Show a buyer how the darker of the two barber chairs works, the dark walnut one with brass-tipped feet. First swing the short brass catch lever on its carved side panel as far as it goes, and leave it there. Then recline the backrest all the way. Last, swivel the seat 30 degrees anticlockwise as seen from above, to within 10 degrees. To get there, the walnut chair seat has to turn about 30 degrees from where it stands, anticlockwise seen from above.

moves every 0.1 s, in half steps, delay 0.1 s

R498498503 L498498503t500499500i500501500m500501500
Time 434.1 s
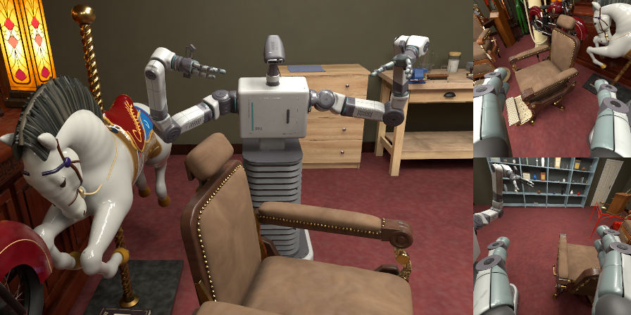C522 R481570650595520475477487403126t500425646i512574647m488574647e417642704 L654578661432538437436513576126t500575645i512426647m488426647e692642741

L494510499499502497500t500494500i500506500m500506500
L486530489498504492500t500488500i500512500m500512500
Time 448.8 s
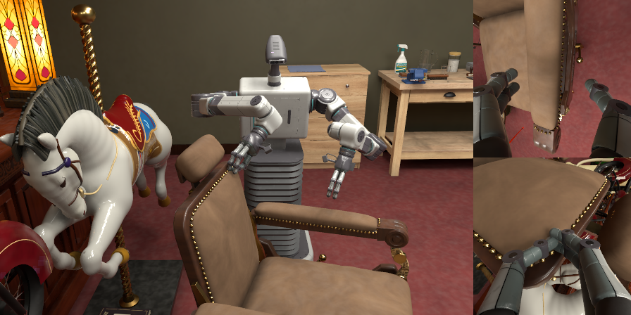C522 R495640577444560443470421447000t500500641i512504647m488508647e461609679 L589678600468590470532540586101t500560646i512441647m488441647e652666692

R420532519507510493500
R416536522510510492500
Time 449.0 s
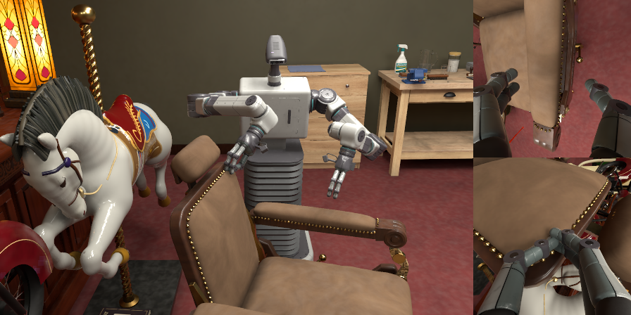C522 R492641578445561443468422446000t500501641i512504647m488508647e456609680 L590678600468590470532540586101t500560646i512441647m488441647e652666693

R411540523510510492500
R408542524511512490500
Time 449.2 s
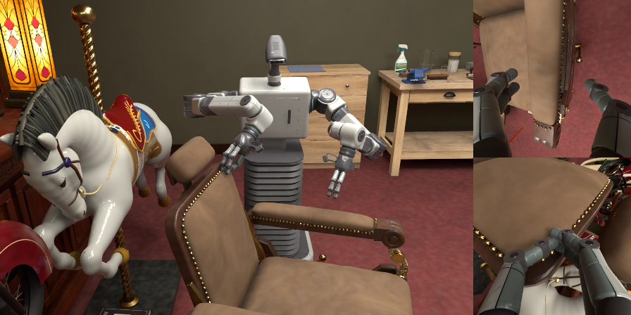C522 R488642579447563444466423446000t500501641i512504647m488509647e452610682 L590678600468590470532540586101t500560646i512441647m488441647e652666693

R499498502500500500500 L495496501
hold
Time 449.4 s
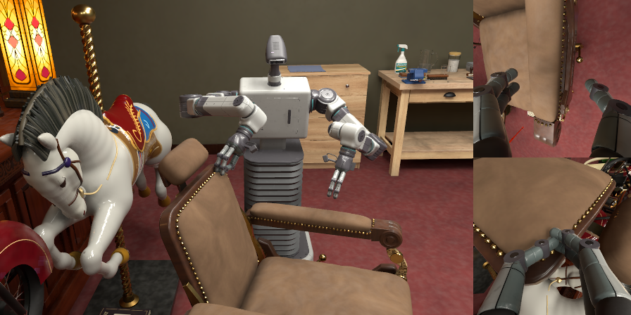C522 R483643581449566445463425445000t500501641i512504647m488509648e447611683 L590678600468590470532540586101t500560646i512441647m488441647e652666693

hold
R503496499i500497498m500495498
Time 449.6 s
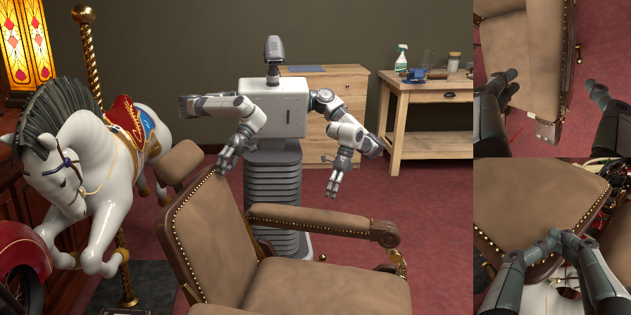C522 R484643581448564444465424445000t500498643i512503647m488504647e450610683 L588678600469590470533540586101t500560646i512441647m488441647e651666692

R513494501t500501500i500496498 L509498505
R511494502t500502499i500496497m500495497 L507498504
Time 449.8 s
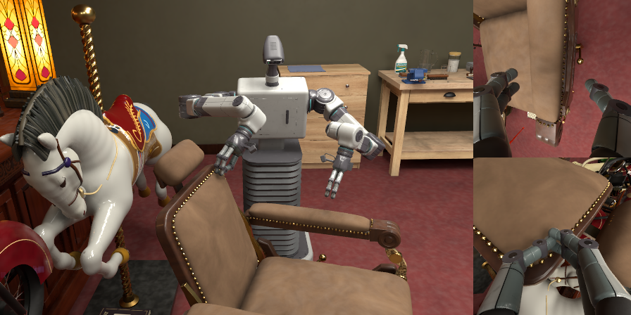C522 R484643580448565444465424445000t500497643i512502647m488503647e450610683 L588678600469590470533540586101t500560646i512441647m488441647e652666693

R502498501t500500501i500497498m500496498 L498498503
R493498503t500497502i500499499m500498499 L495496501
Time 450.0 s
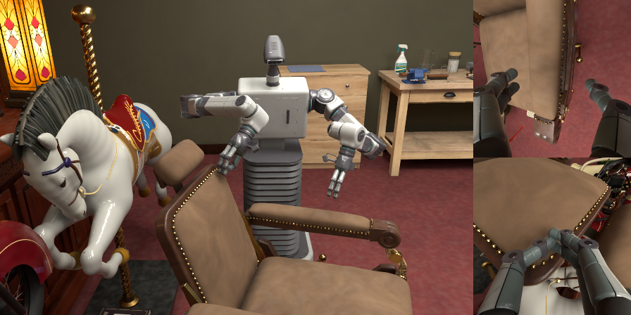C522 R486643580448565444465424445000t500497643i512502647m488504647e452610682 L590678600469590470532540586101t500560646i512441647m488441647e653666693

R486502503502502501500t500497501
R476506504508506502500t500497501i500499499m500498499 L493496500
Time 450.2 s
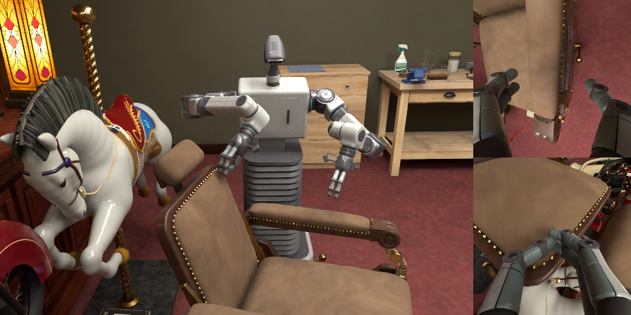C522 R486643580448565444465424445000t500497643i512503646m488504647e452610682 L590678600469590470532540586101t500560646i512441647m488441647e653666693

R473512502512510503500 L496498502
R475514499514512504500
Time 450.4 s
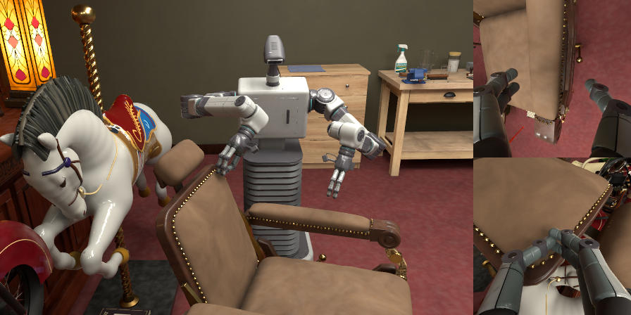C522 R485643580447565445465425445000t500497643i512503646m488504647e452610682 L589678600469590470532540586101t500560646i512441647m488441647e652666693

R476516497513514506500t500497501i500498499m500496499
R472522497513514506500
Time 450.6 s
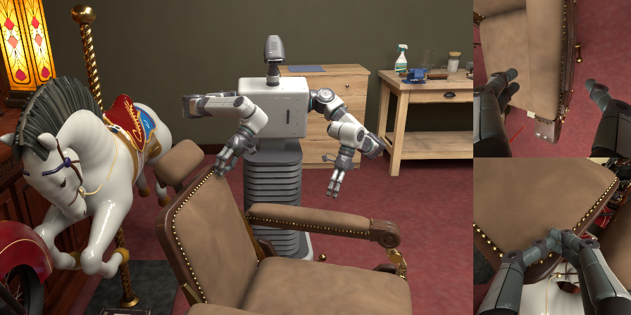C522 R483644580444567450464427443000t500497643i512503646m488504647e454610681 L589678600469590470532540586101t500560646i512441647m488441647e652666693

R469526497516514505500
R463528499516516505500
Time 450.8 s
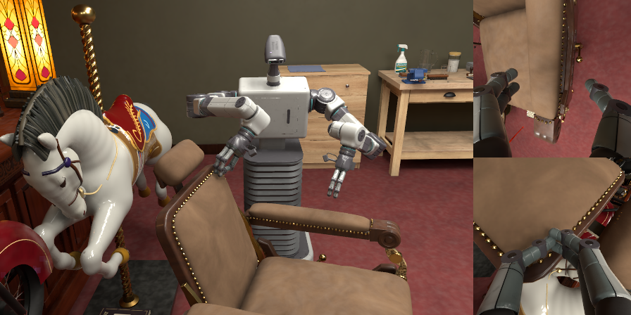C522 R483644580441567455463428441000t500497643i512503646m488504646e458609680 L590678601469590470532540586101t500560646i512441647m488441647e652666693

R460532501516518505500i500499500
R454534502516518505500t500501500i500498499m500494499
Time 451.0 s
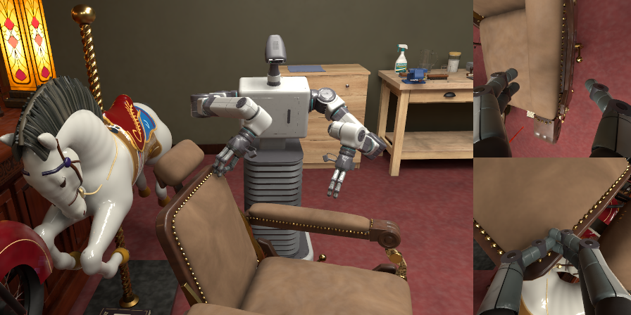C522 R482644580437568462462431439000t500496642i512503646m488505646e463609679 L590678601468590470532540586101t500560646i512441647m488441647e652666693

R451536503514514504500t500498502i500496499m500492499
R449538506510510499500m500491498
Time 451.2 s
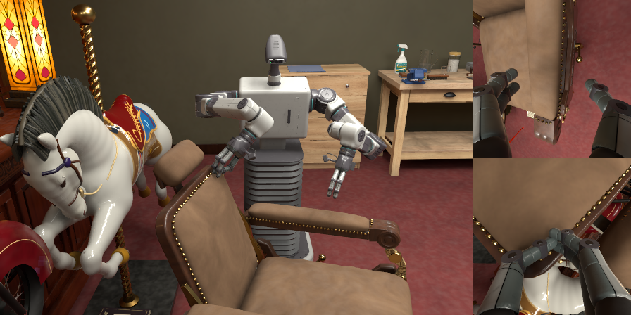C522 R481644580434568468460432438000t500500640i512504647m488508647e467609678 L590678600468590470532540586101t500560646i512441647m488441647e652666693

R444540511
R495500501500500500500 L492496502
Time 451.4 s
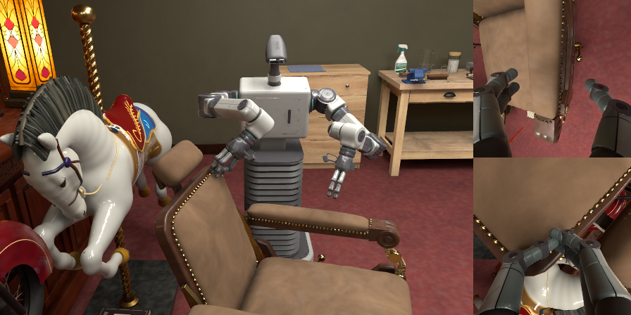C522 R480644580433568471460433438000t500501640i512505647m488508647e468609678 L590678600468590470532540586101t500560646i512441647m488441647e652666692

hold
Rt500497503i500494498m500491497
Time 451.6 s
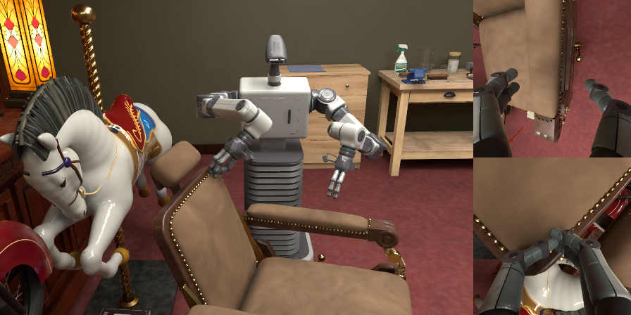C522 R479645580432568471460433438000t500500641i512504647m488507647e468609678 L589678600469590470532540586101t500560646i512441647m488441647e652666692

R499500506 L508494502
R500500504 L511496505
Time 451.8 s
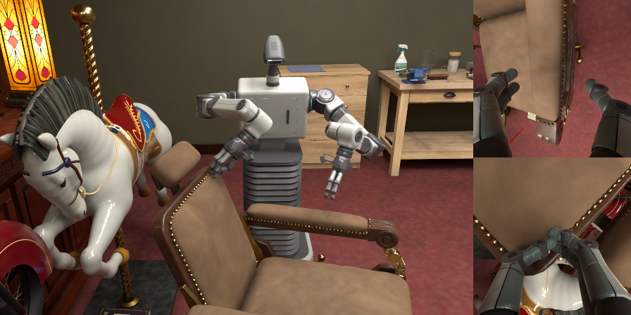C522 R479644580433568471460433438000t500498642i512503647m488504647e469609678 L587678600469590470533540586101t500560646i512441647m488441647e651666692

R502500504
R495504504 L501498503
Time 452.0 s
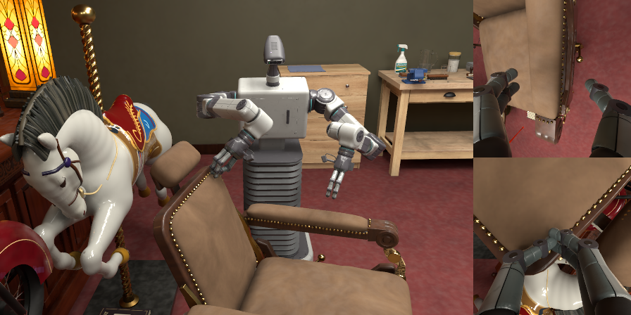C522 R479644580432568471460433437000t500498643i512503647m488504647e469609678 L589678600469590470532540586101t500560646i512441647m488441647e652666693

R483508508t500499500i500496498
R473510509
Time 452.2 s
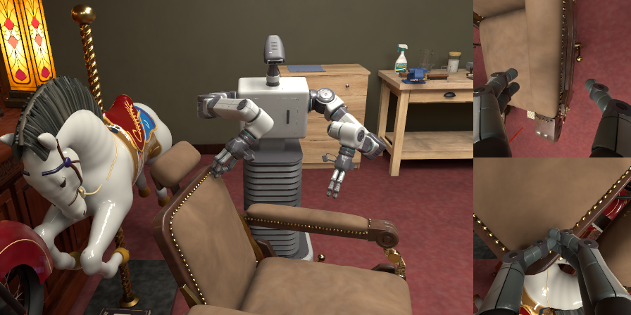C522 R480644580432568471460433437000t500498643i512502647m488504647e469609678 L590678600469590470532540586101t500560646i512441647m488441647e652666693

R468514511 L495498501
R463516510
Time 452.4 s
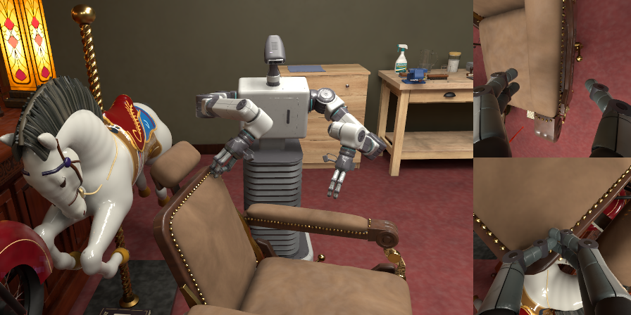C522 R479644580433568470460433438000t500499642i512502647m488504647e467609678 L590678600469590470532540586101t500560646i512441647m488441647e653666693

R464518509
R460518508
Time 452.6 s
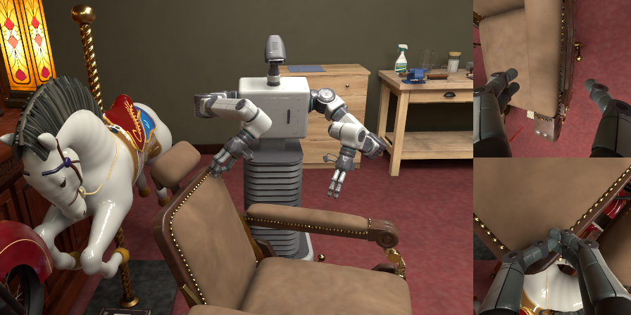C522 R479644581433568469461433437000t500500641i512503647m488504647e465609678 L590678600468590470532540586101t500560646i512441647m488441647e652666693

R456520511
R454520510
